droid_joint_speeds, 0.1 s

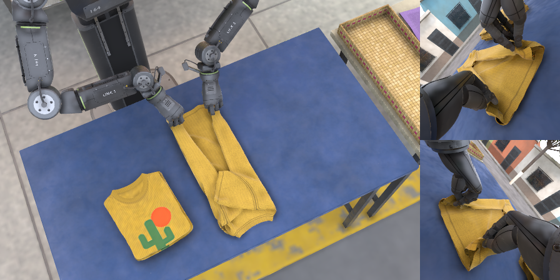R joints 45 27 -86 110 11 -68 65, 426 20 845, 4 2 -100, 91 42 5, 0, tips 12 32 105, 18 43 106, 4 44 105, -11 39 102, -23 39 92. L joints 54 52 -100 114 11 -45 71, 430 139 813, 3 -1 -100, -91 42 -3, 0, tips 10 -49 99, 17 -33 102, 3 -51 102, -10 -42 102, -24 -43 92. Torso joints 789. Base. Camera 1179 -230 2268, -40 19 -90, 51 86 -4

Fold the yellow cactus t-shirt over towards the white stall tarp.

[0.08, -0.03, 0.07, -0.01, 0.13, -0.05, -0.07, 1.00, 0.000, 0.000, 0.000, 0.000, 0.000, 0.000, 0.000, 0.000, 0.000, 0.000, 0.000, 0.000, 0.000, 0.000, 0.000, 0.00, 0.00, 0.00, 0.00, 0.00, 0.00, 0.00, 1.00, 0.000, 0.000, 0.000, 0.000, 0.000, 0.000, 0.000, 0.000, 0.000, 0.000, 0.000, 0.000, 0.000, 0.000, 0.000, 0.000, 0.000, 0.000, 0.00]
